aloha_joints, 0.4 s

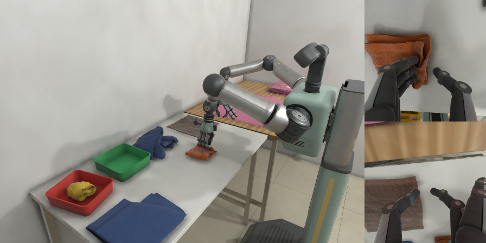R joints 116 30 -125 81 -73 26 -41, 611 -254 82, -2 0 -100, -100 3 2, 21, tips 0 -20 145, 23 101 131, 0 19 147, -23 101 131. L joints 116 17 -124 101 -62 20 -103, 525 98 41, 0 4 -100, -6 -100 -4, 32, tips 0 26 145, 23 -23 147, 0 -24 146, -23 -23 147. Torso joints 618. Base. Camera -90 1233 764, 52 -75 -41, -82 -57 0
[2.032, 0.296, -2.164, 1.759, -1.090, 0.341, -1.790, 0.25, 0.000, 0.026, 0.145, 0.023, -0.023, 0.147, 0.000, -0.024, 0.146, -0.023, -0.023, 0.147, 2.016, 0.516, -2.181, 1.406, -1.278, 0.453, -0.709, 0.17, 0.000, -0.020, 0.145, 0.023, 0.101, 0.131, 0.000, 0.019, 0.147, -0.023, 0.101, 0.131, 0.618, 0.000, 0.000, 0.000]

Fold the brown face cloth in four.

[2.028, 0.279, -2.155, 1.749, -1.092, 0.345, -1.780, 0.25, 0.000, 0.025, 0.145, 0.023, -0.023, 0.146, 0.000, -0.024, 0.146, -0.023, -0.023, 0.147, 2.016, 0.516, -2.181, 1.406, -1.278, 0.453, -0.709, 0.17, 0.000, -0.021, 0.145, 0.023, 0.103, 0.128, 0.000, 0.019, 0.147, -0.023, 0.104, 0.128, 0.618, 0.000, 0.000, 0.000]
